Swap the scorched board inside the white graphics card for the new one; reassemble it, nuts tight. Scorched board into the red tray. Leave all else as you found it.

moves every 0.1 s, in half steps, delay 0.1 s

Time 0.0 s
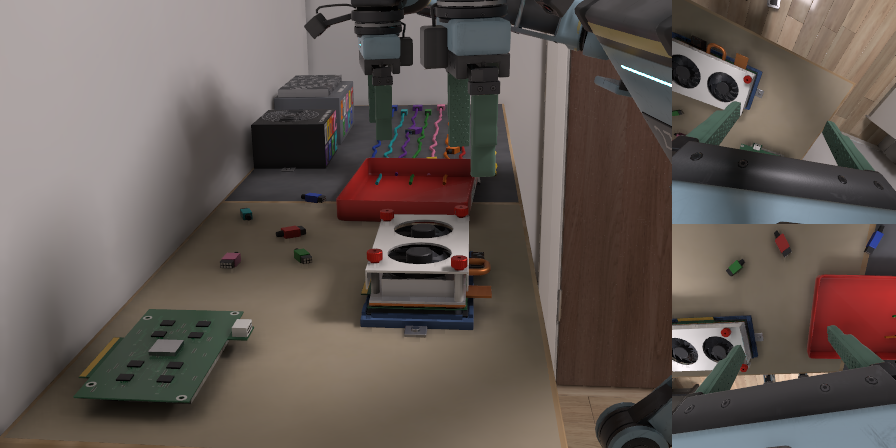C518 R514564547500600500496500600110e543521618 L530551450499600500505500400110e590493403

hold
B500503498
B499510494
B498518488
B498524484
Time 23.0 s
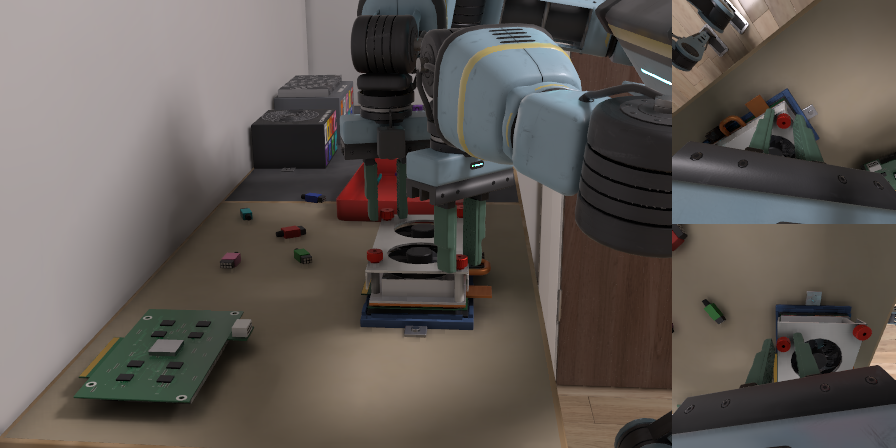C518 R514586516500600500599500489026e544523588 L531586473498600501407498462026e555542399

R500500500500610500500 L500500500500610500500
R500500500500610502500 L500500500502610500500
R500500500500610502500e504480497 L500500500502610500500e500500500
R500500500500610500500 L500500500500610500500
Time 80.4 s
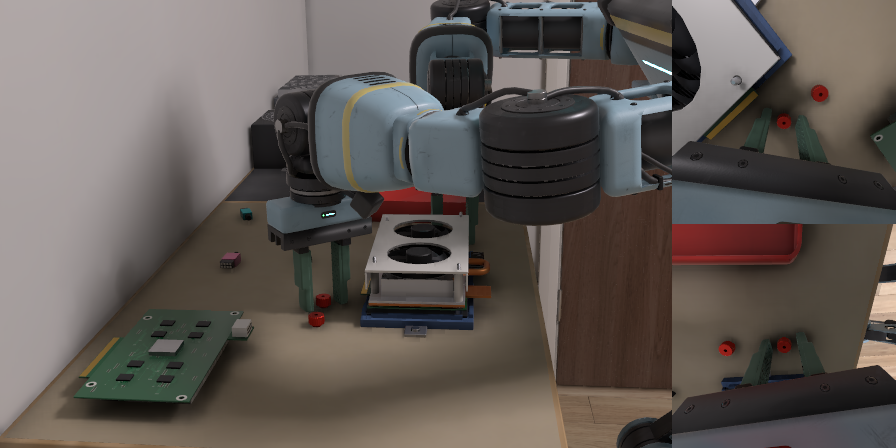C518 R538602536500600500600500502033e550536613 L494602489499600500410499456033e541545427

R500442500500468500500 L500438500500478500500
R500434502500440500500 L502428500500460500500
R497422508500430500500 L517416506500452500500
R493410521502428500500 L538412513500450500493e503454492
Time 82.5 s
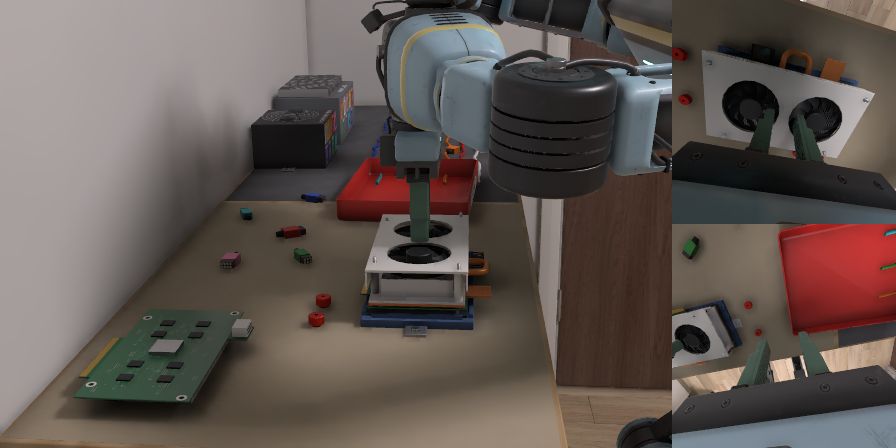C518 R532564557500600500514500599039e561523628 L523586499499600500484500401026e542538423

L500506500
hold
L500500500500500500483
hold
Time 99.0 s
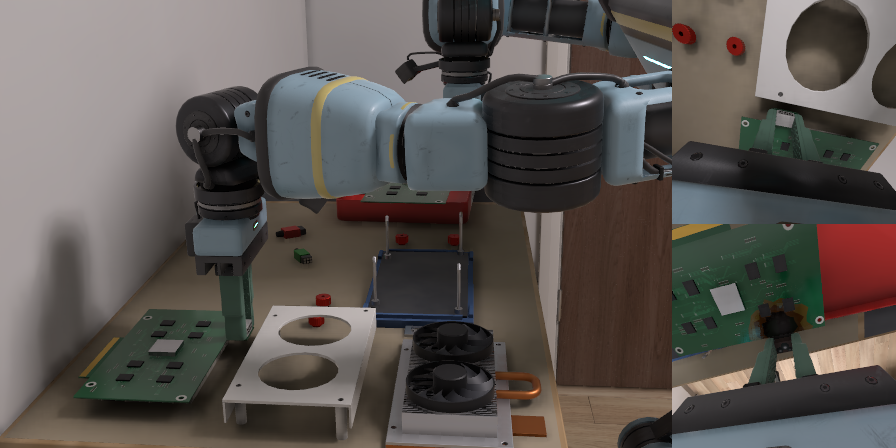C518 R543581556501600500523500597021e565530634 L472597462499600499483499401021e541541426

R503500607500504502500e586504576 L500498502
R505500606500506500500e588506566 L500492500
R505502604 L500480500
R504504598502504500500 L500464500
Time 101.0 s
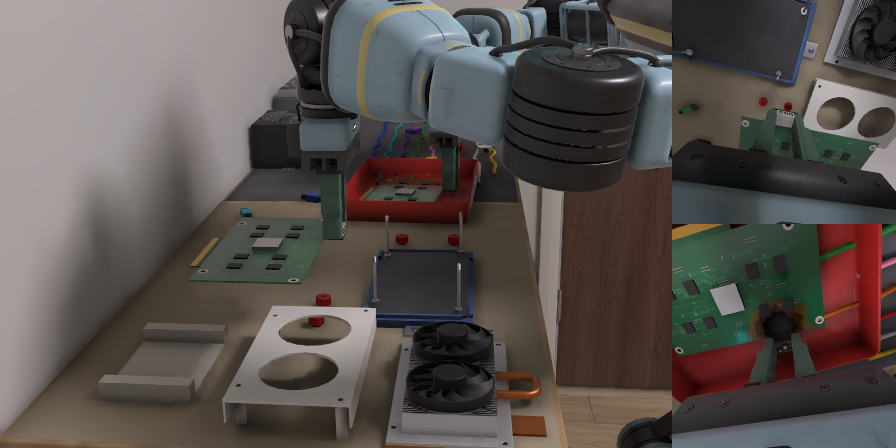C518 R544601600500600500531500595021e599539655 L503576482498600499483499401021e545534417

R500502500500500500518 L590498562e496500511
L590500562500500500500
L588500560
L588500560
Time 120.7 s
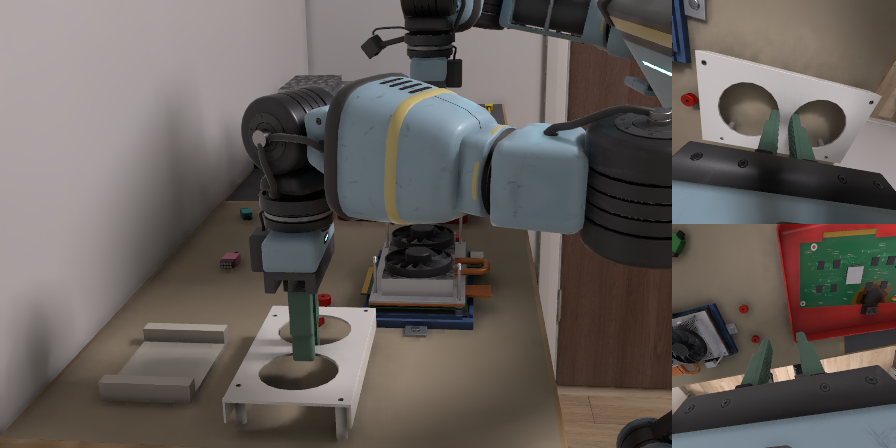C518 R532573557500600500515500599033e561526628 L489594443499600499484499401013e555544399

L500500500500500500496
L500500500500500500504
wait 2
L500492500
L500482500
L500462500
L502448500
L500462502e500478500
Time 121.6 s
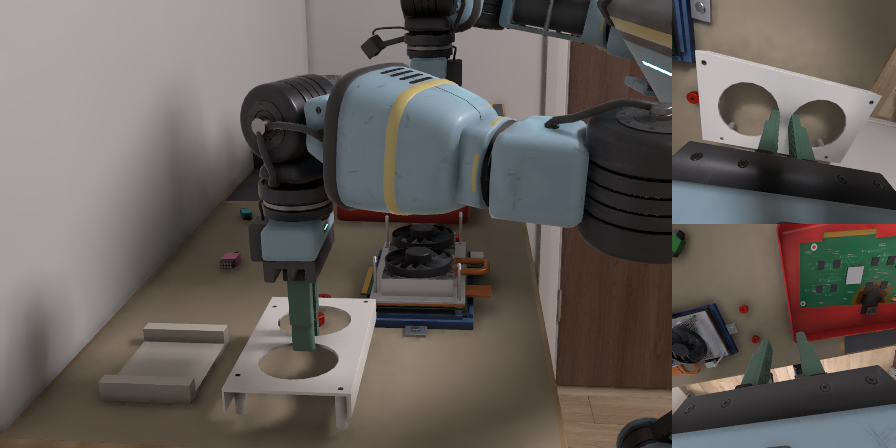C518 R532573557500600500515500599033e561526628 L489589442499600499484499401013e555541399

hold
hold
L500500500
L500494500
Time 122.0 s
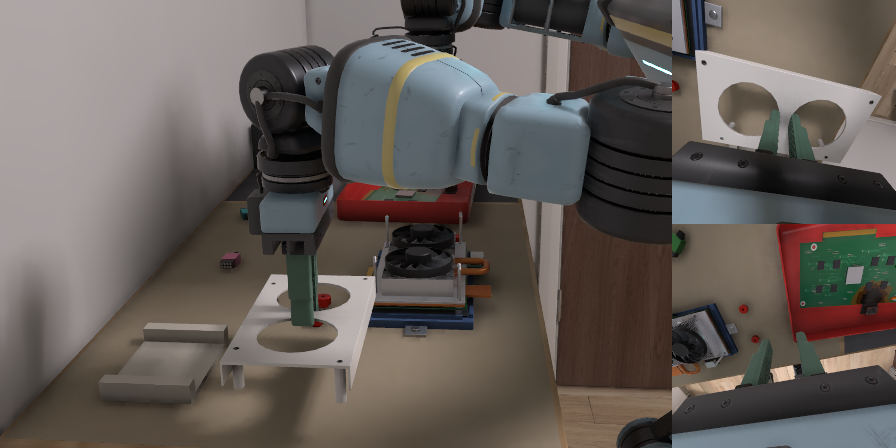C518 R532573557500600500515500599033e561525628 L489586443499600499484499401013e555539400

L500468500
L503440504
L511424519
L522428539
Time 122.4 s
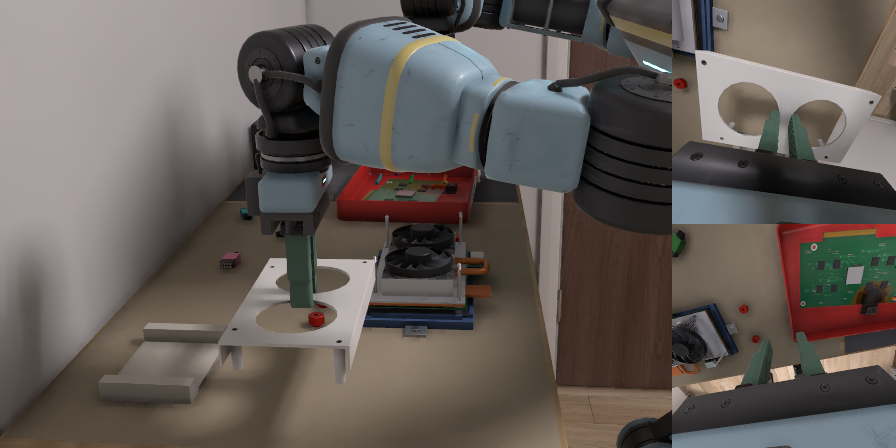C518 R532573557500600500515500599033e561526628 L490579443499600499484499401013e554537400

L536452564
L546482578e492486513
L549498586500500500500
L549500586
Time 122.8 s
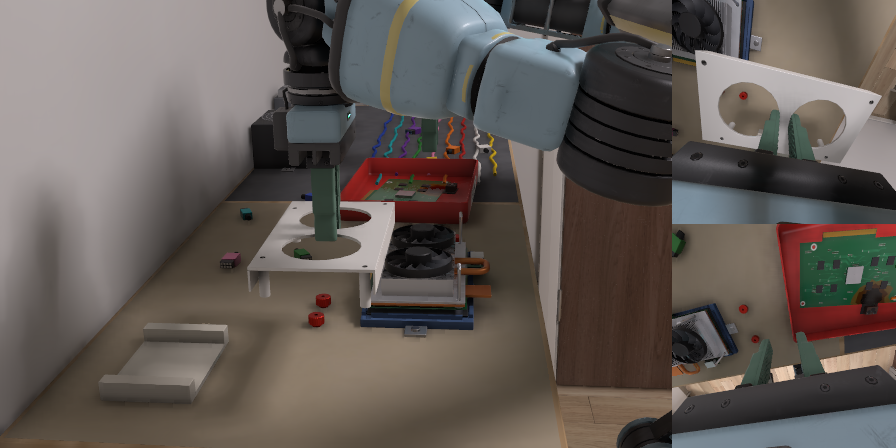C518 R532573557500600500515500599033e561525628 L497568455499600499484499401013e552532403

L549500588e484486527
L549500586e483474533
L549498586
L549498586
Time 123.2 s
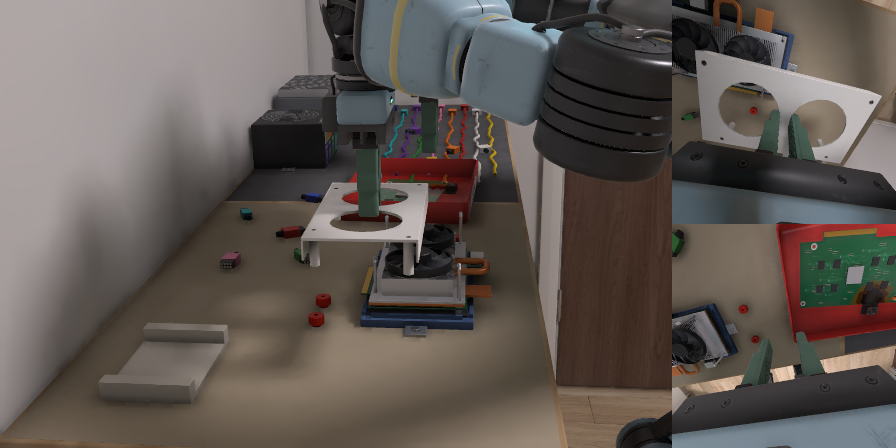C518 R532572557500600500515500599033e561525628 L510568476498600499484499401013e548528411

L549504586
L546502582
L538514565
L527526547e490504526
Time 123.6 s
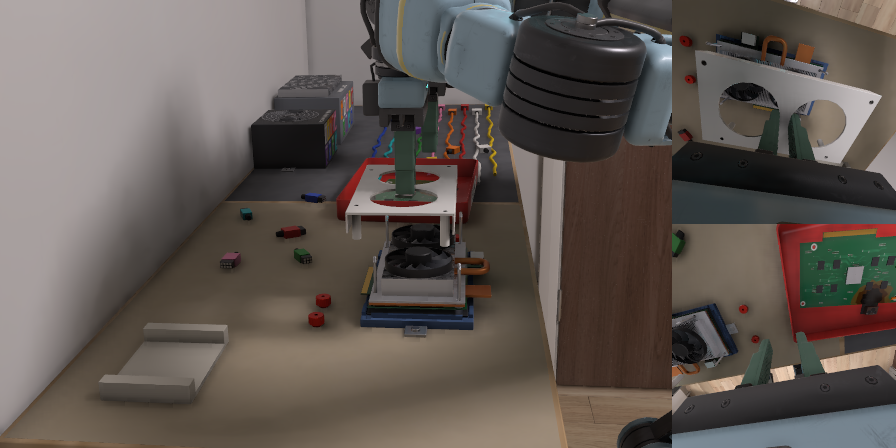C518 R532573557500600500515500599033e561525628 L521569494498600499484499401013e543529422

L513528522
L503522506
L500514500
hold
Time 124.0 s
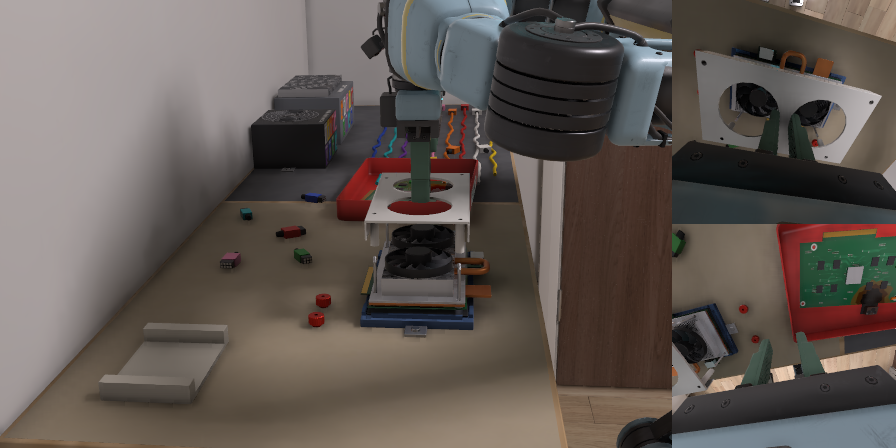C518 R532573557500600500515500599033e561525628 L523575499498600500484500401013e542531423

hold
hold
L498504500
L498510500500498500500
L500512500
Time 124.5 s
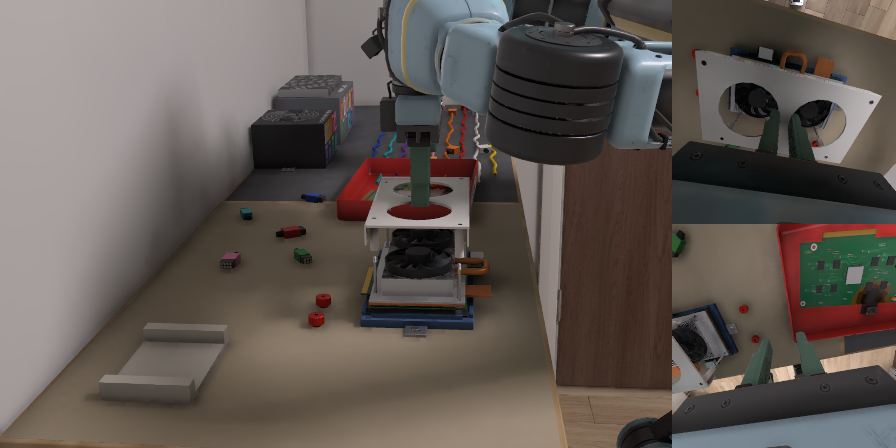C518 R532573557500600500515500599033e561525628 L523576499499600500484500401013e542531423

L500510500
L500510500
L498510500
hold
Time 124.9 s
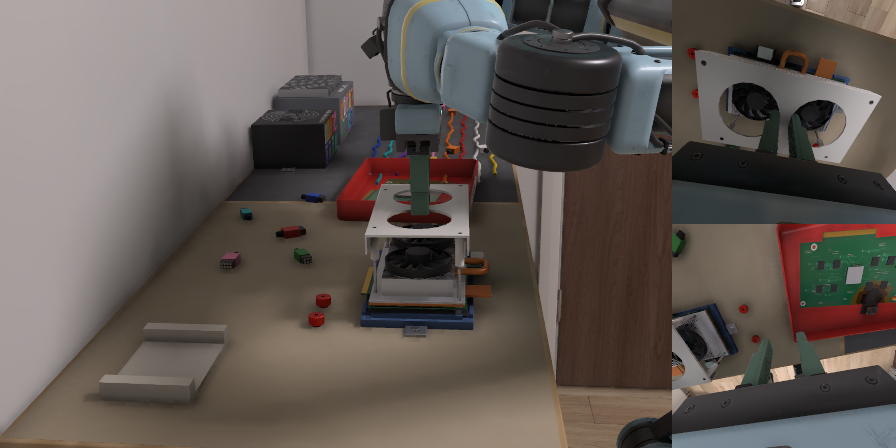C518 R532573557500600500515500599033e561525628 L523578499499600500485500401013e542533423

L500502500
L500500500
hold
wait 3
L498498502
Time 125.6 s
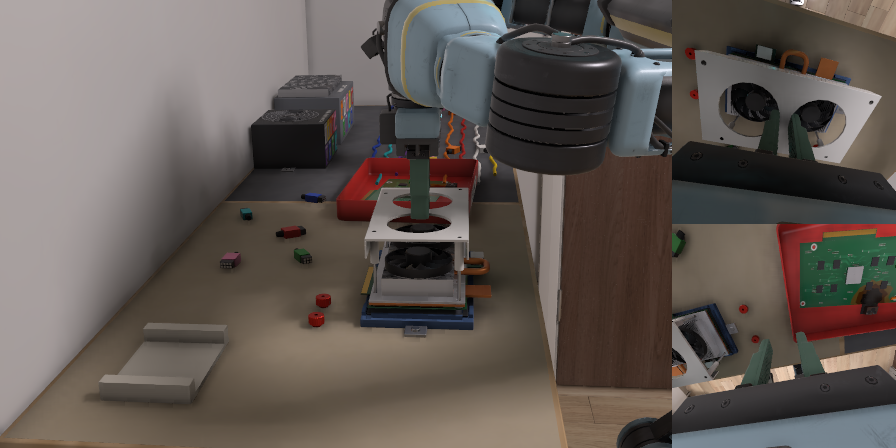C518 R532573557500600500515500599033e561525628 L523579499499600500485500401013e542533423

hold
hold
hold
L500516500
L500530500
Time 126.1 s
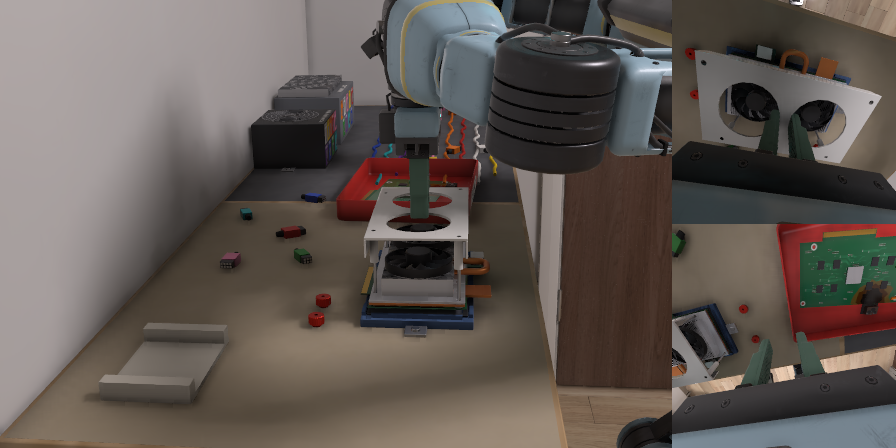C518 R532573557500600500515500599033e561525628 L523579499499600500484499401013e542533423

L498538500
L498534500
L498524500
L498514500
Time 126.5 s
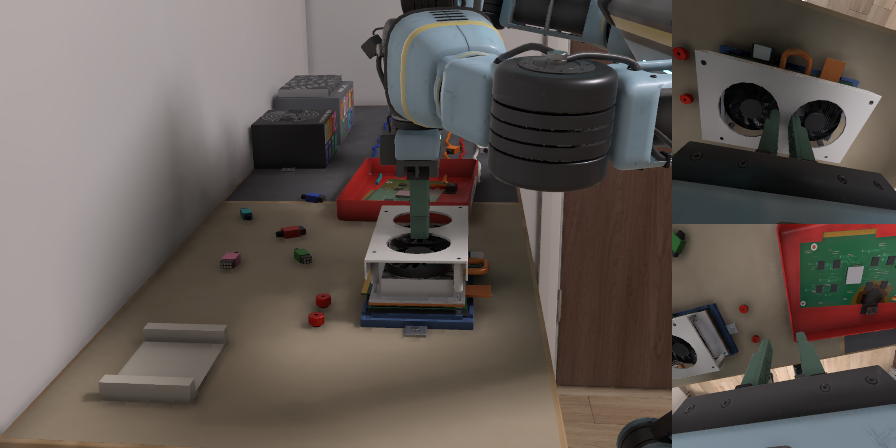C518 R532573557500600500515500599033e561525628 L523586499499600500484500401013e542537423

L498506500
L498504500500500500513
hold
hold
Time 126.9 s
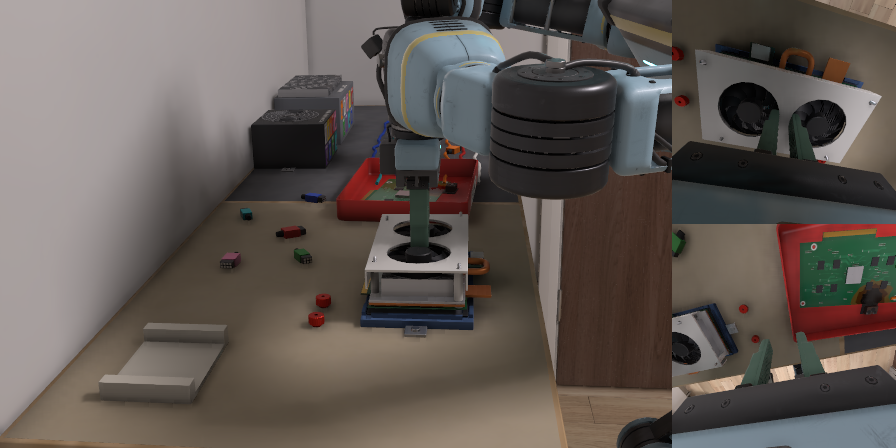C518 R532573557500600500515500599033e561525628 L523588499499600500484500401021e542538423

hold
hold
hold
R492504489500542500500 L500484500
R484506476500586500500 L500468500500504500507
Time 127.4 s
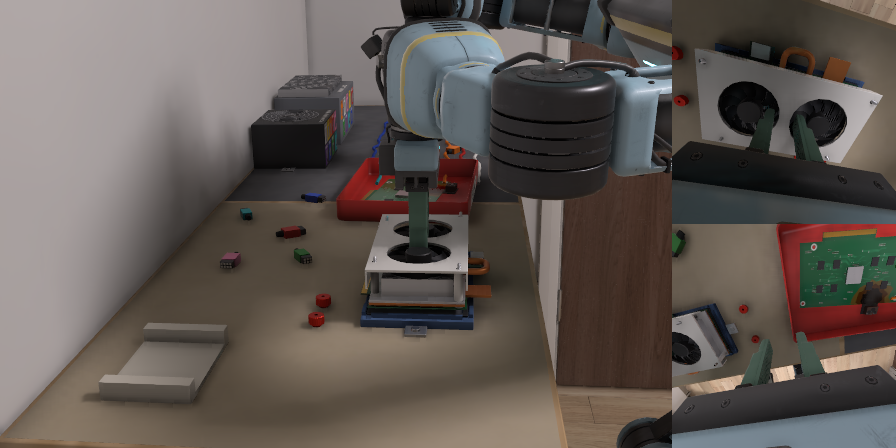C518 R532573556500600500519500598033e561525628 L523587499499600500484500401026e542538423

R479508467500600500500e479488469 L489460492500532500500
R476510463500600500500 L473462480500562500500
R472514458500602502500 L452474463500574500500e506486485
R469518454500602502500 L432488449500576500500e507492481
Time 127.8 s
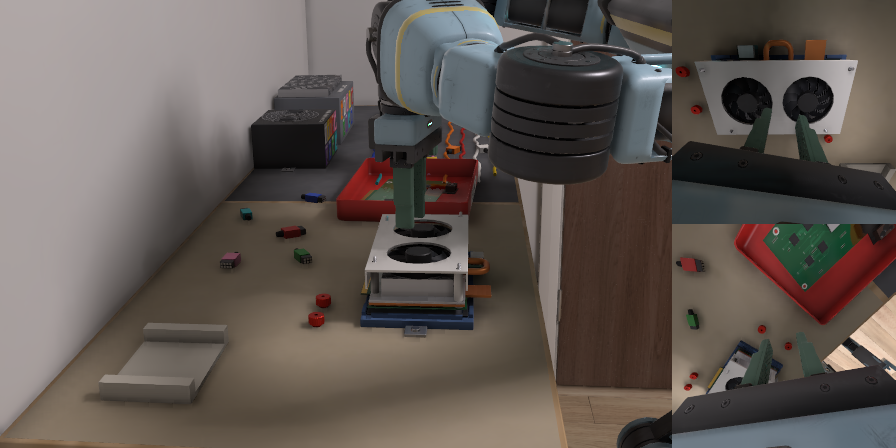C518 R527575549501600500581499558033e556524622 L519579496499600500454499411033e542534422

R471522456500600500500 L423498443500576500500e506496485
R477530465500602500500 L421500441500578500500e504500489
R484536476498602502500 L423504444500578502500e503500492
R492538485498602502500 L430514450500578502500
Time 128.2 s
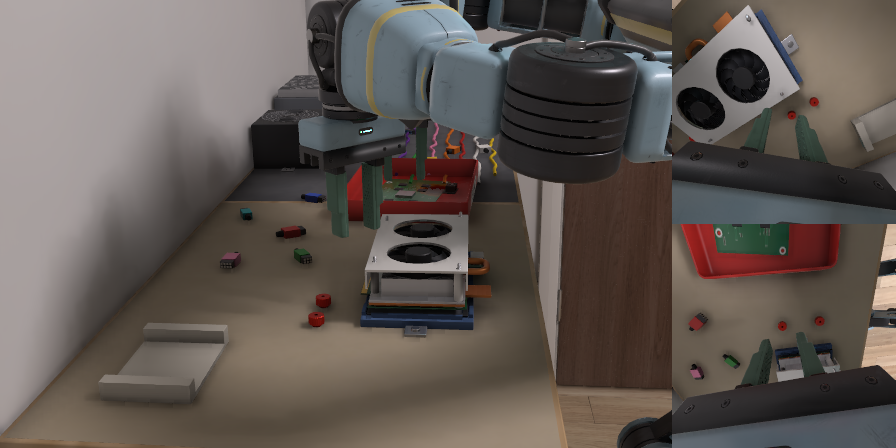C518 R521581540501600500599499485033e551524612 L502578484499600500413499450033e544533419

R495534493500602502500e495506493 L448530461500578500500
R498530498500602500500e497500496 L468544476500578500500
R500526500500602500500 L486548490498578502500
R500522500500594500500 L496538499498572502500
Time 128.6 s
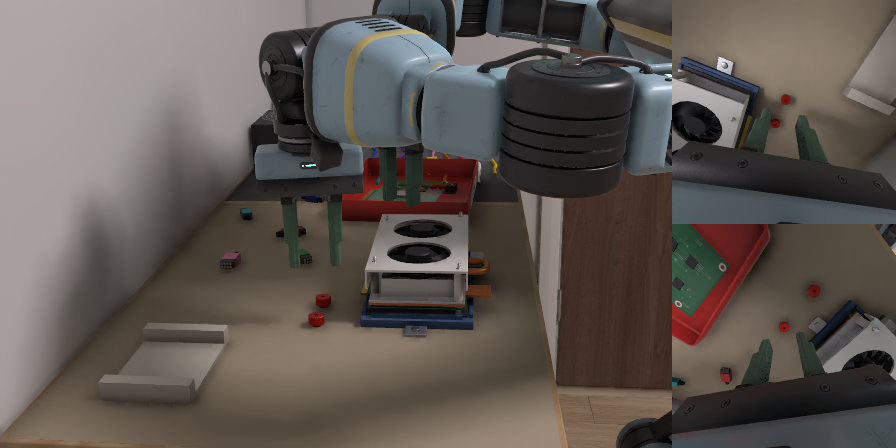C518 R520589539501600500551500414033e550526610 L491587477499600499401499515033e544538418

R500512500500558502500 L500520500500544502500
L500508500500516500500
R502500500500504500500
hold
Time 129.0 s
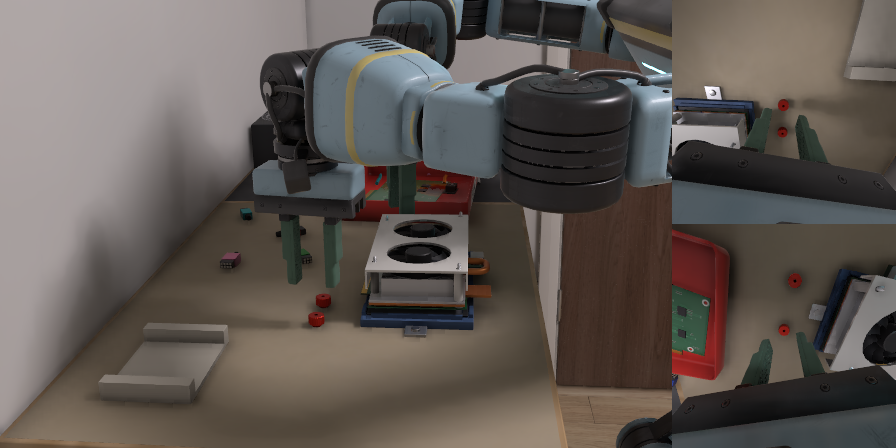C518 R520590539500600500527500404033e549527610 L491590476499600499406499534033e544539418

hold
R500522500 L502522500e502502498
R500546500 L502546498
R498552500 L502554498
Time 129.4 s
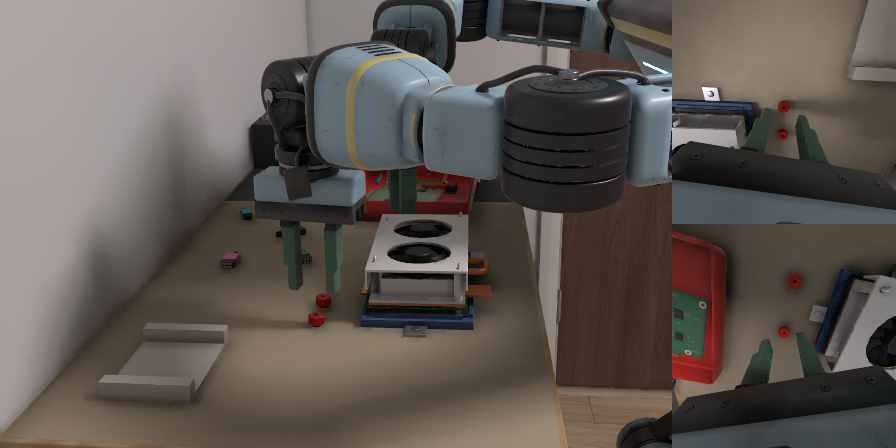C518 R520595539500600500527500404033e549529610 L492595476499600499406499534033e544541418

R498544500 L500546498
R500528500 L500528500
R502514500 L500512500
hold
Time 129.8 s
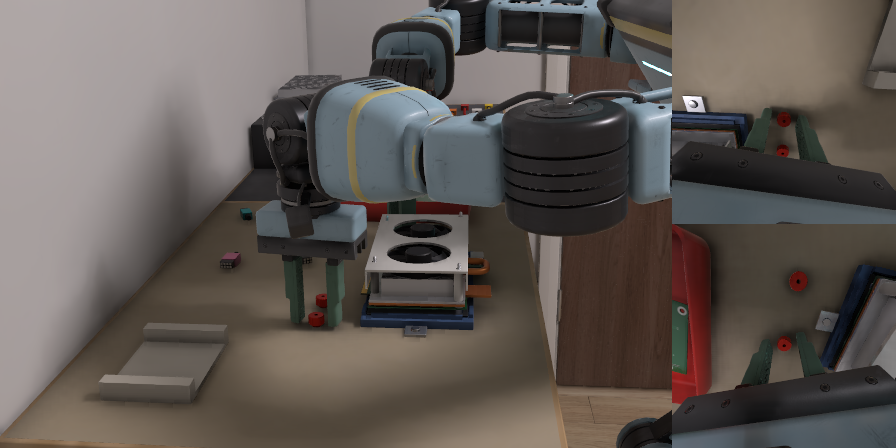C518 R520602539500600500527500404033e549533610 L492602476499600499406499534033e544544418

hold
R498500500500498500476 L500500500500500500476
hold
R500500500500500500500
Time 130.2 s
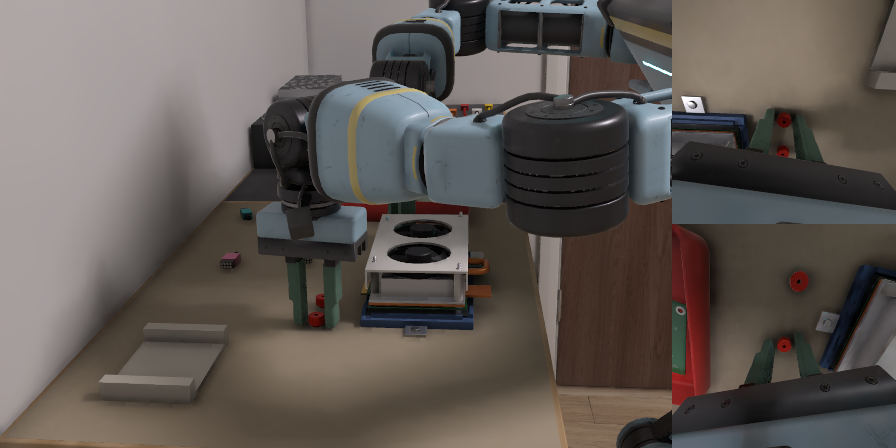C518 R520602539500600500528500404020e549533610 L492602476499600499406499534019e544544418

hold
hold
hold
R500482500 L500482500
R500464500500496500500 L500464500500496500500
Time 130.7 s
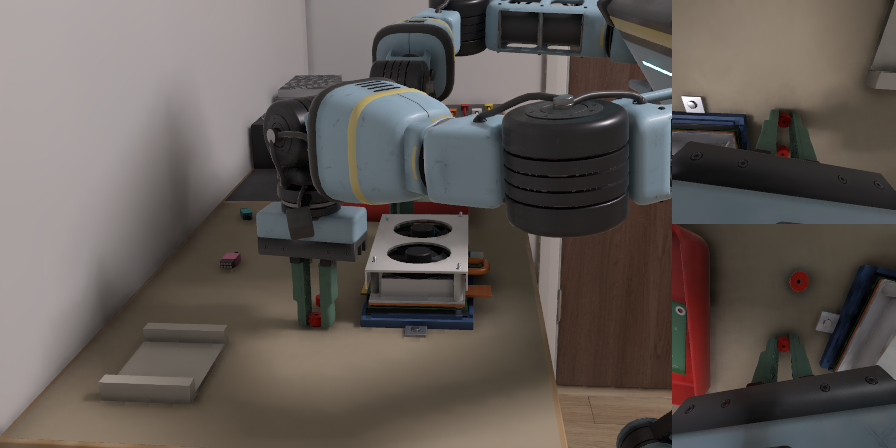C518 R520601539500600500528500404016e549532610 L491600476499600499406499534016e544544418

R500454500500468500500 L500446500500476500500
R502450500500440500500 L502432500500456500500
R500436498500428500500e504466501 L510414501500446500500e503456493
R497426494500426498500 L526408498500444500500e508452485
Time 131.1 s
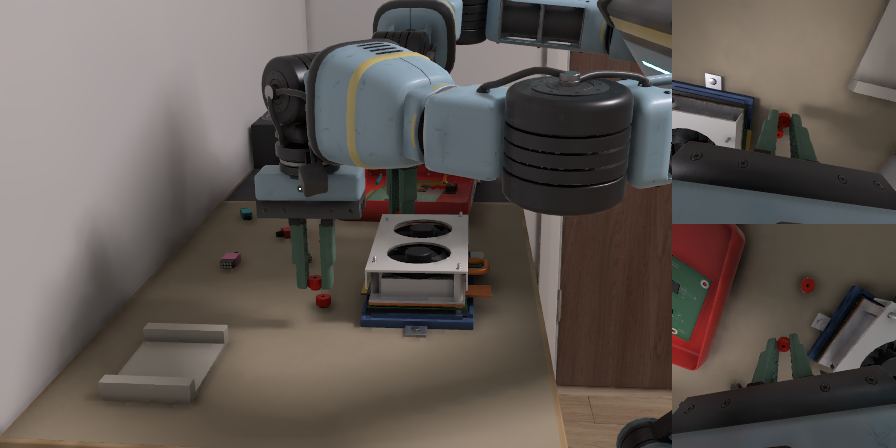C518 R520589539500600500561500421016e550526610 L492585476498600499400498506016e544537417

R492430475500426498500 L562436495500444500500e517470465
R487446453500426500500 L594472494500444500500e527492448
R483468436500426500500 L606492495502444498500e529500447
R482490432500428500500 L608500494502444498500e529502451
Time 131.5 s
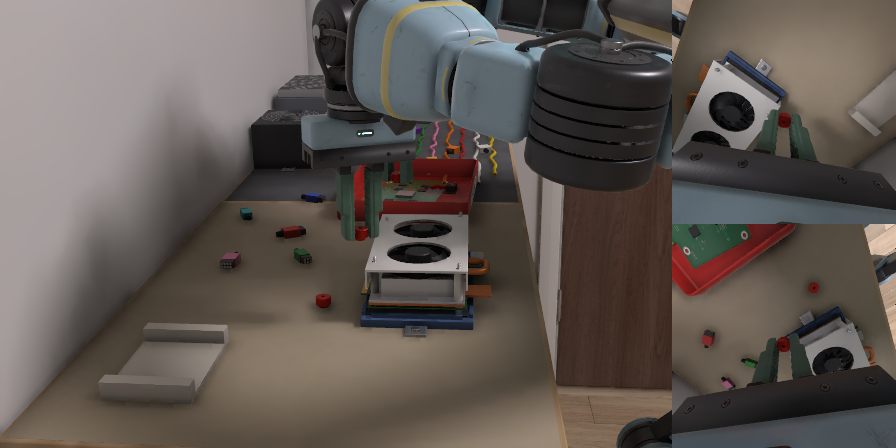C518 R518577532501600500592499460016e548522605 L507576475497600499405497469016e548533410

R483500436500426500500 L598502496500444498500e525500462
R486504445500426500500 L585502498500444498500e522498469
R491510463500426500500 L560512497500444498500
R493516477498432502500 L540520498502448498500
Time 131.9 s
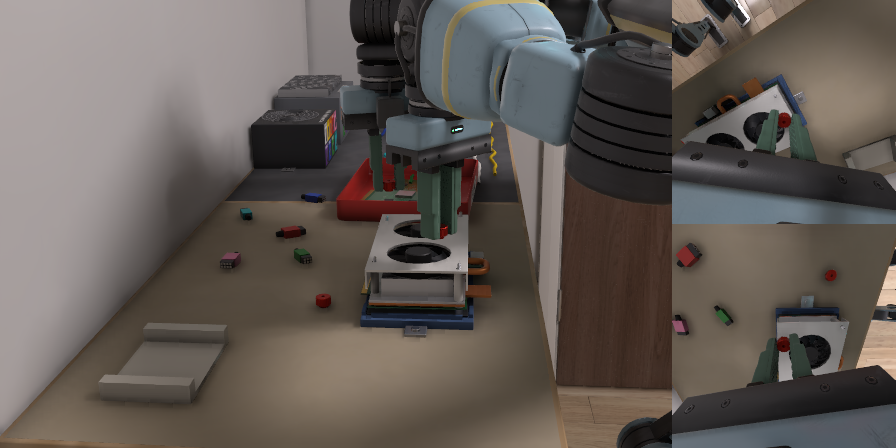C518 R515578518501600500598499522016e544524589 L528577474498600499430498429016e554533400

R495514491498458500500 L520514501502468498500
R500506498500486500500 L506504501500490500500
R500500500
hold
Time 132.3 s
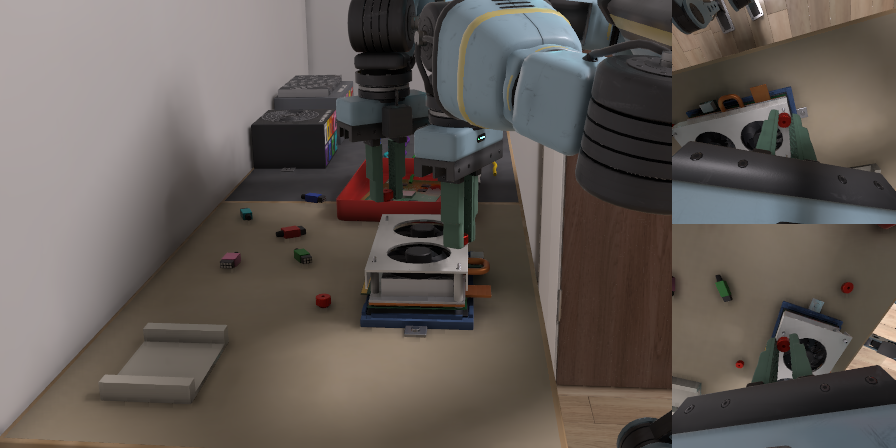C518 R514579516500600500592500540016e543525588 L531579473498600500441499419016e555534399

R500502500500500500500 L498502500
R500512500 L498514502
R498522500 L498526502
R498522500 L498526502
R500518500 L500518500
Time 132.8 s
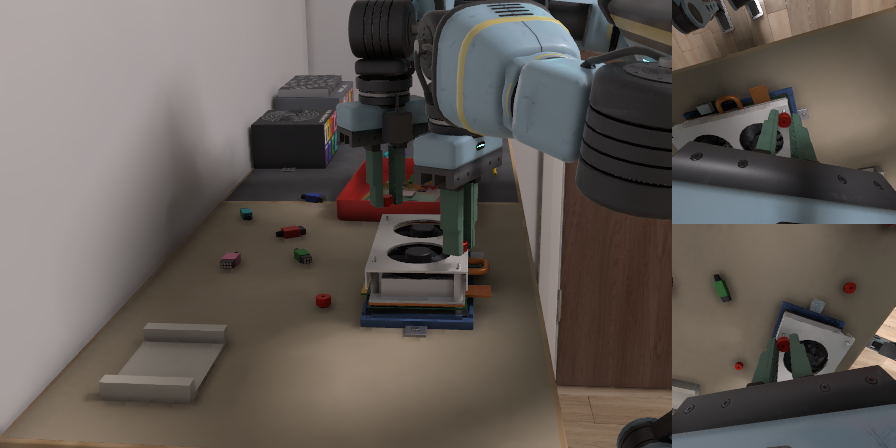C518 R514583517500600500592500540016e543527588 L531583474499600500441499420016e555536400

R500512500 L500510500
R500506500500492500500 L500506500500492500500
R498504500500454500500 L498506500500456500500
R498502500500416500500 L498504500500416500500e500500500
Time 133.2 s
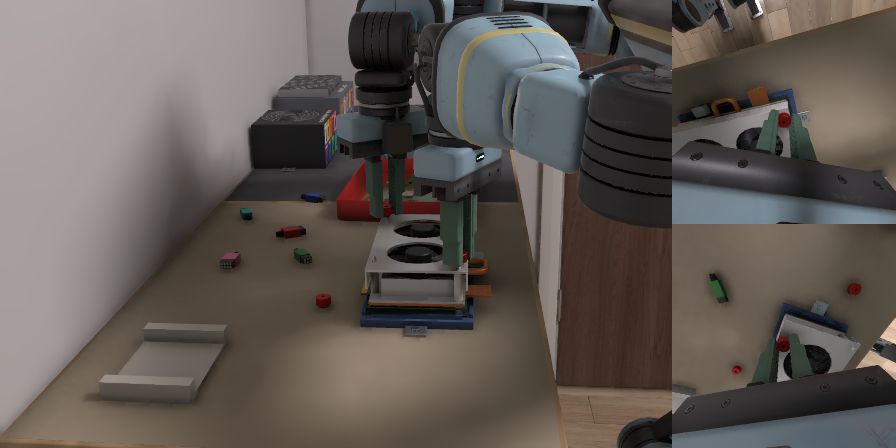C518 R514585516500600500589500546016e543528588 L531585474499600500446499416016e555537400

R500504500500398500500 L498502500500398500500
R500504500500394500500 L502502500500396500500e502492498
R500504502500392500500 L502502500500394500500
R498502502500394500500 L500502502500394502500
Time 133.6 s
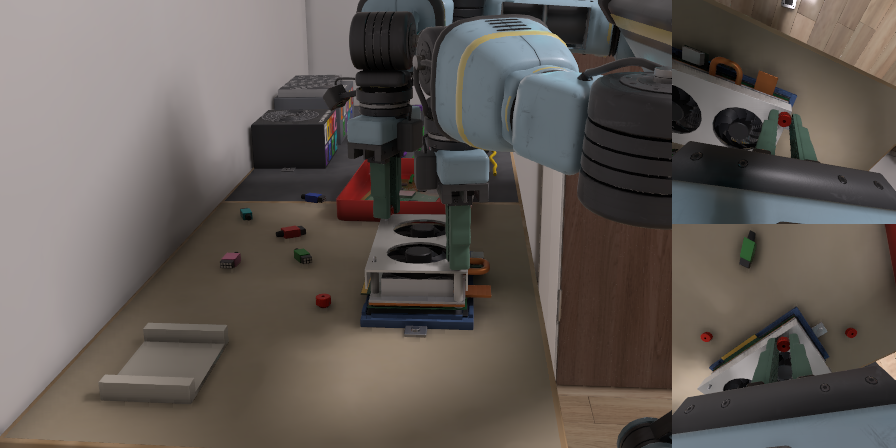C518 R514585516500600500532500595016e543530589 L531585474499600500518500402017e555536399

R498500502500394500500 L498502502500396502500
R498498500500392500500 L498502502502396500500
R500500500500394500500e500498498 L498502502502394500500e500496500
R500500502502400500500 L500502502500400500500
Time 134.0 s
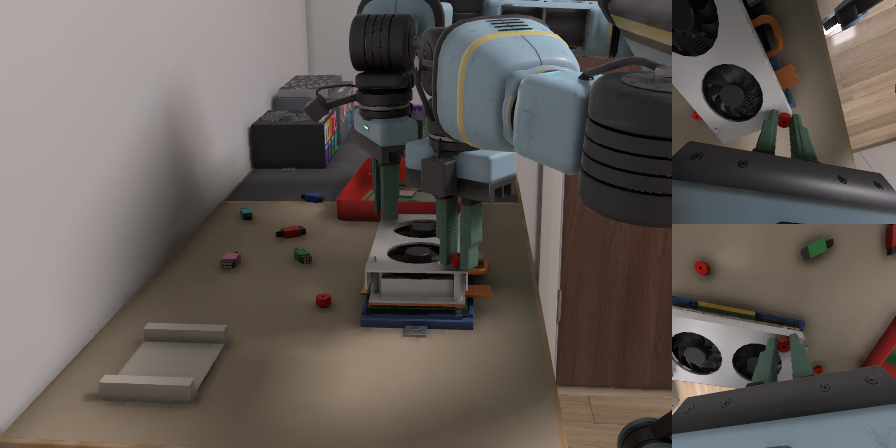C518 R514585516500600499454501589017e543531589 L531585474499600500583501444016e555536399

R500500502502436500500 L498500500500438502500
L498500500
R498500500500496500500 L498500500500496500500
hold
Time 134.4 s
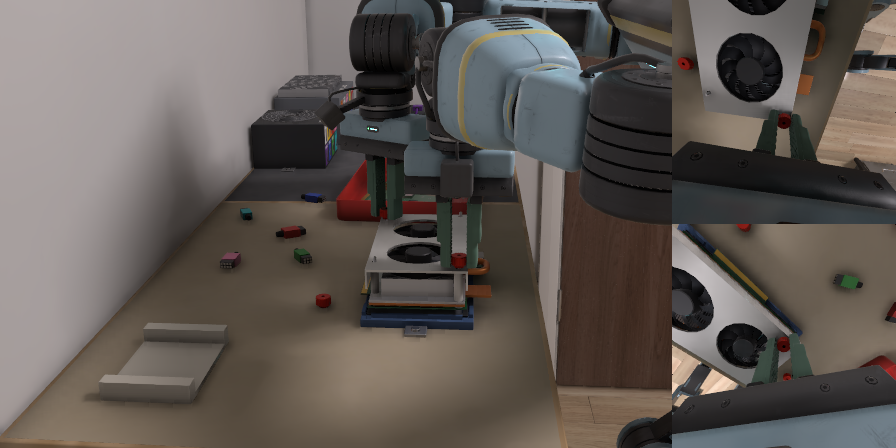C518 R514585517500600500424500565016e543531589 L531585474499600500597501477016e555536399

hold
R498500500500546500500 L498500500500546500500
R498500500500592500500 L498500500500592500500
R498500500500610500500 L498500500500608500500e500498500
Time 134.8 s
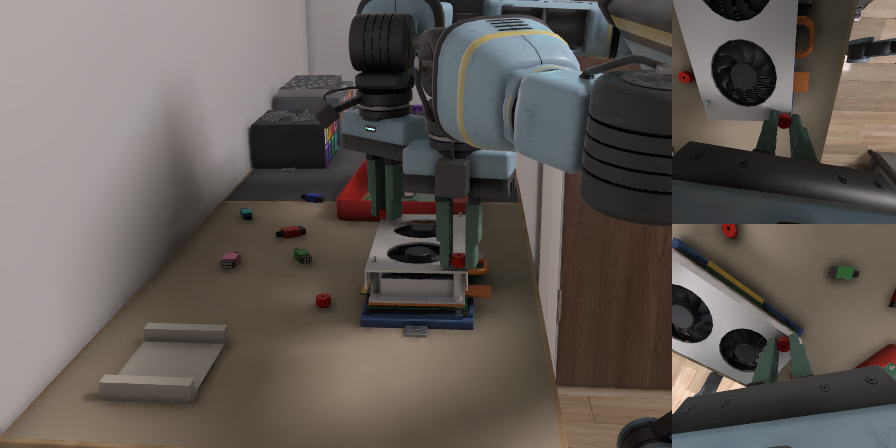C518 R514585517500600500442500581016e543531589 L531585474499600500589501455016e555536399

R498500500500612500500 L498500500500610500500
R500500500500610502500 L498500500500612500500
R500500500500610502500e500490500 L498500502500612500500e500498500
R498500500500610500500 L498500502500610500500
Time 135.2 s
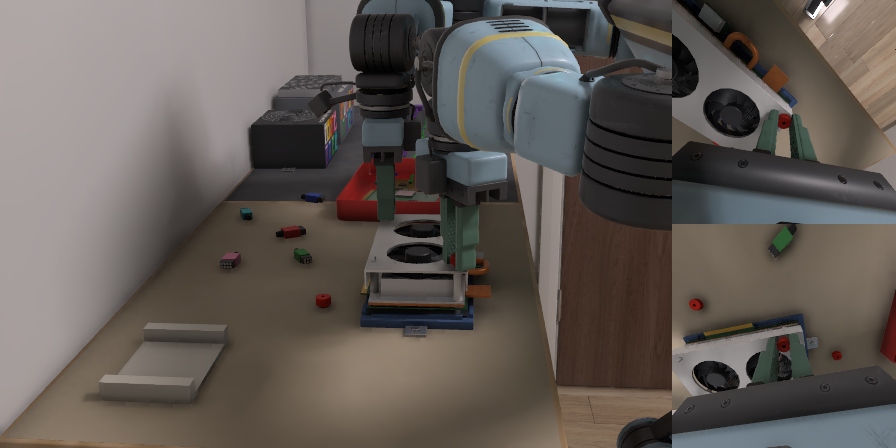C518 R514585517500600500532500595016e543530589 L531585474499600500517500401016e555536399

R498500500500610500500 L498500502500612500500
R498500500500610502500 L498500502500612500500
R498500500500610502500e502490500 L498500502500612500500e498498502
R498500500500610500500 L498500502500612500500
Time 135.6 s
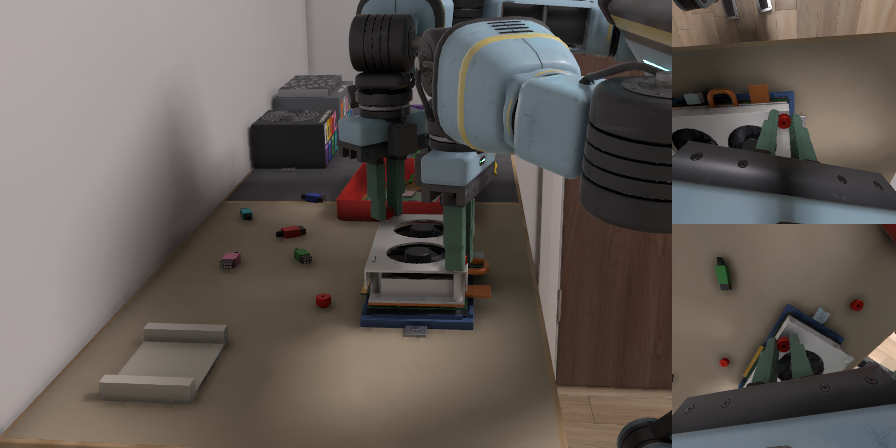C518 R514585517500600500587500550016e543529589 L531585474498600500447499415016e555537399

R498500500500610500500 L498500502500612500500
R498500500500610502500 L500500502500610500500e500498500
R498500500500610502500 L501500504500612500500
R498500500500610502500 L501500504500612500500
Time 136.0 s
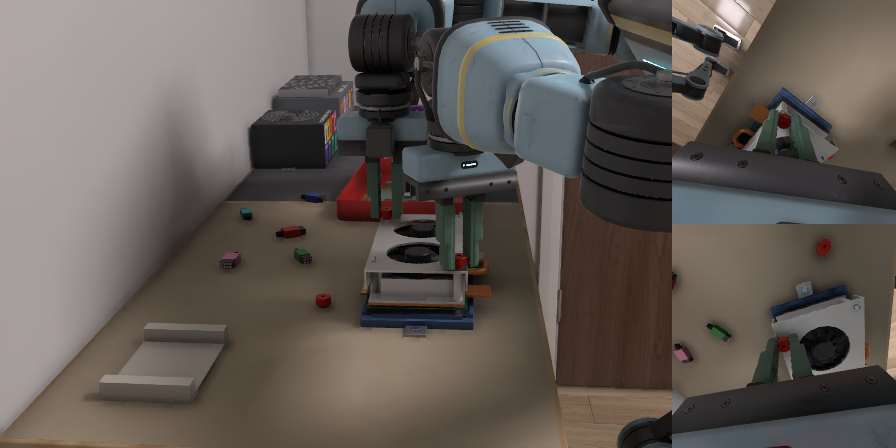C518 R514585517501600500591499459016e543527588 L531585474499600500400499493016e555537399

R498500500500610502500e500486498 L501500504500610500500e498500502
R498500500500610502500 L501500504500612500500
R498500500500610502500 L501500504500612500500
R498500500500610502500 L500500502500612500500e500500500
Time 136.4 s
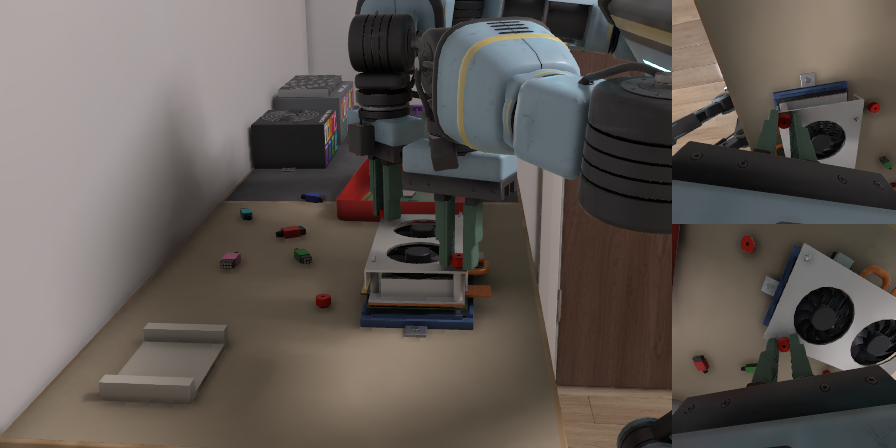C518 R514585517501600500530500405016e543525588 L531585474498600500428499569016e555538399

R498500500500610502500 L502500502500612500500
R498500500500610502500 L502500502500610500500
R498500500500610502500e501484496 L502500502500610498500e498498502
R498500500500610502500 L500500502500610498500
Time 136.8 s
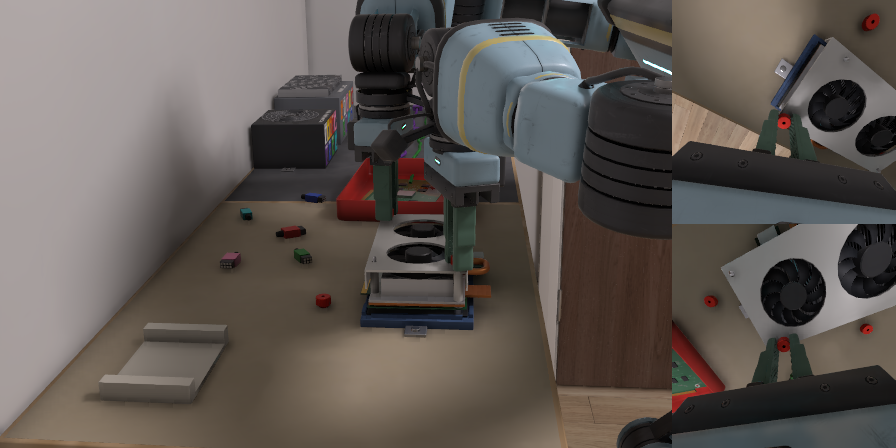C518 R514585517501600500459500409016e543524588 L531585474498600500493500600016e555538399

R498500500500610502500 L500500502500610500500
R498500500500608500500 L500500502500610500500e500498500
R498500500500602500500 L502500500500604500500
R498500500500564500500 L500500500500564500500
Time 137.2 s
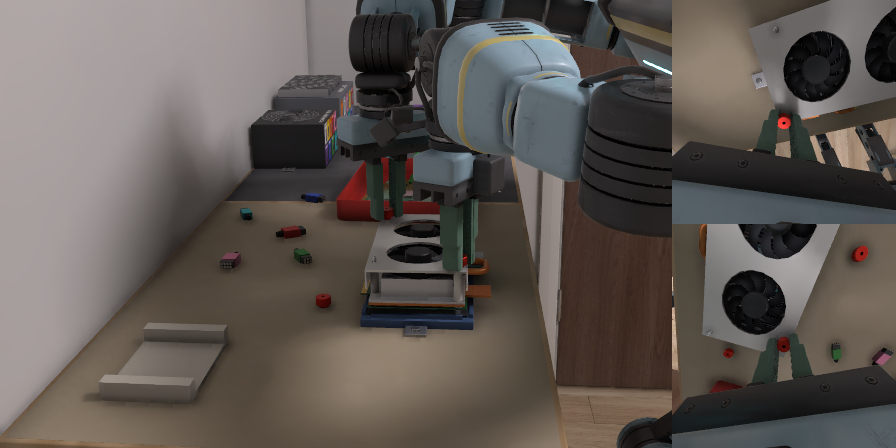C518 R514585517500600500403500477016e544520588 L531585474498600500575501566016e555538399

R498500500500524500500 L500500500500524500500
hold
hold
R498500500500498500510 L500500500500498500510
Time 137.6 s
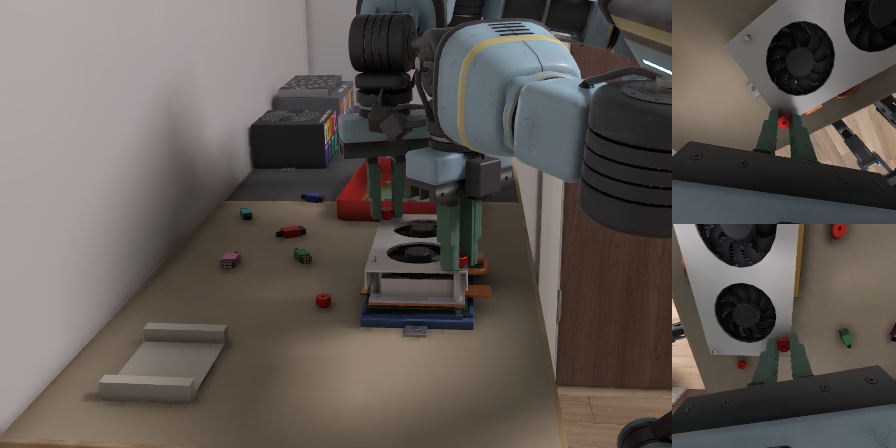C518 R514585517500600500401500487016e544520588 L531585474498600500582501557016e555538399

hold
hold
hold
R502500500500492500500 L500500500500492500500
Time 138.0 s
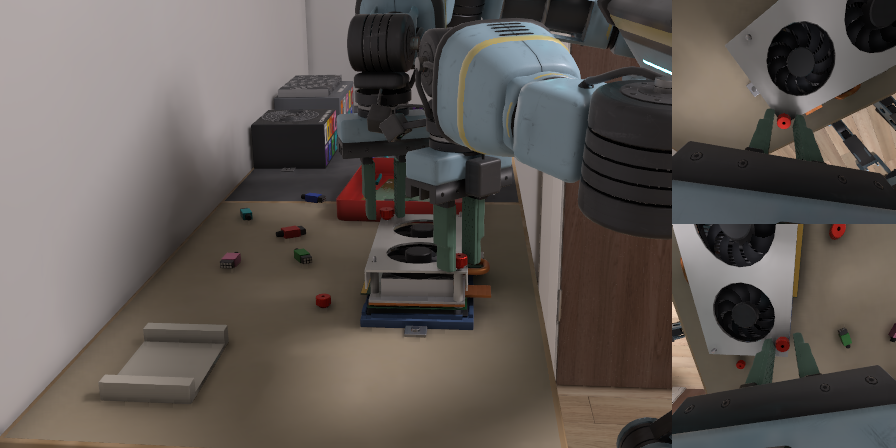C518 R514585517500600500401500487026e544520587 L531585474498600500581501558026e555538399

R502500500500454500500 L500500500500454500500
R500500500500412500500 L500500500500412500500e500498500
R500500500500394500500 L500500500500394500500
R498500502500390500500 L500500500500390500500
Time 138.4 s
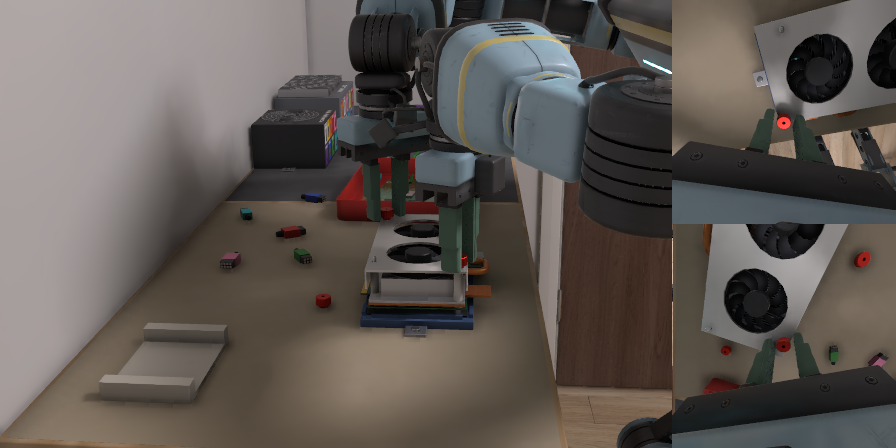C518 R514585517500600500416500445026e544521588 L531585474498600500548501588026e555538399

R500502500500388500500e498506500 L500502500500390500500e498496502
R500500500500390500500 L500500500500390500500
R500498500500390500500 L500498500500390500500
R500500500500390500500 L500500500500390500500e500496500
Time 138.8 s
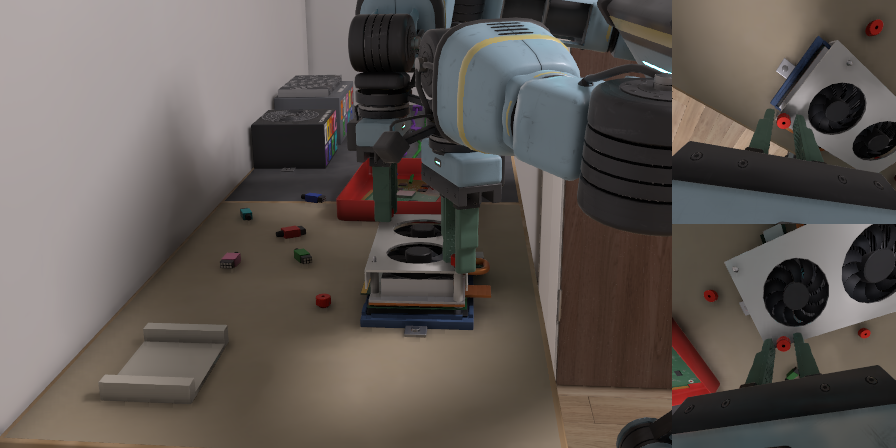C518 R514585517500600500495500400026e543524588 L531585474498600500458499591026e555538399

R500500500500390500500 L500502500500390500500
R500500500500390500500 L500500500500390500500
R500500500500390500500 L500498500500390500500
R500500500500392500500 L500500500500390500500e500494500
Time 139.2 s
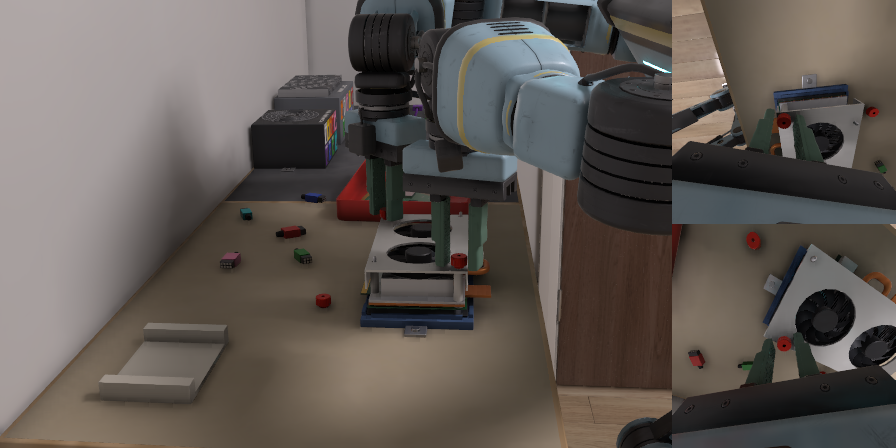C518 R514585517500600500571500430026e543527589 L531585474498600500404499529026e555538399

R500500500500392500500 L500500500500390500500
R500500500500390500500e500500500 L500500500500390500500
R500500500500390500500 L500500500500390500500
R500500500500390500500 L500500500500390500500
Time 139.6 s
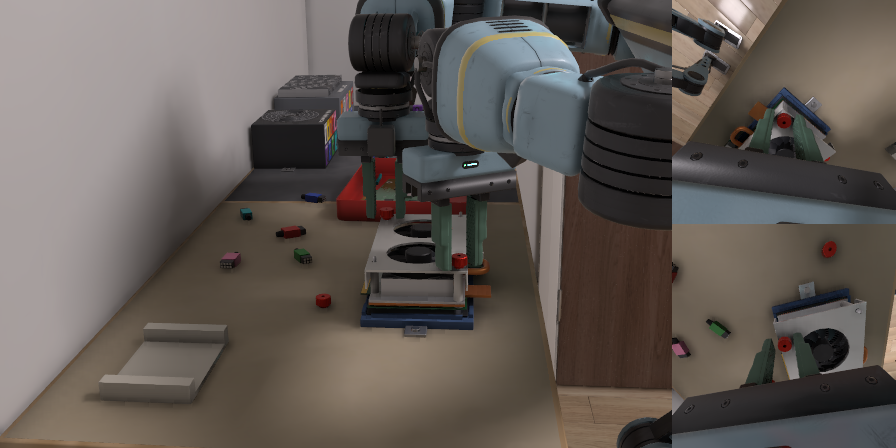C518 R514585517500600500600500495026e543527589 L531585474499600500409499458026e555537399

R500502500502390500500 L500500500500390500500
R500500500502390500500 L500500500500390500500e500496500
R500500498500390498500 L500500500500390500500
R500500500500390498500 L500500500500390500500
